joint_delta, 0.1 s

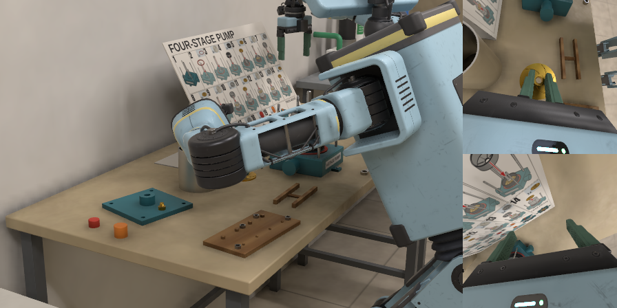R joints 139 56 -93 69 -84 108 -147, 554 -476 262, -1 0 -100, -35 -94 1, 101. L joints 97 63 -76 122 -70 60 -49, 398 153 84, -11 -66 -75, -99 16 1, 21. Torso joints 391. Base. Camera -400 1586 638, 48 -83 -30, -87 -50 0

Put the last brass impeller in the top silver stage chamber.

L551425502537452490659480 B500500500
